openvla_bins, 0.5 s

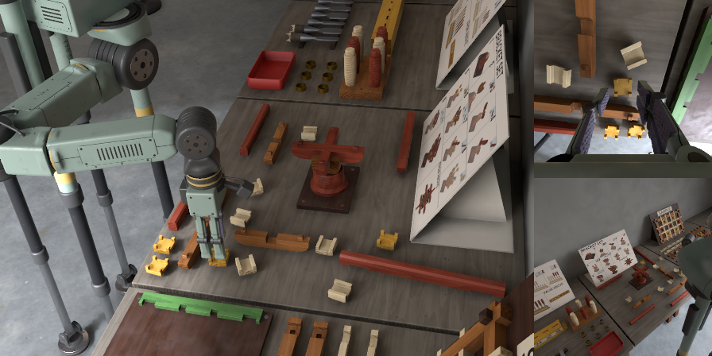R -96 117 1298, 9 79 61, -16 62 -77, 46. Base. Camera 939, -8 -79 -61

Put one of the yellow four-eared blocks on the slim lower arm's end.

129 142 140 128 127 127 97 128 128 128
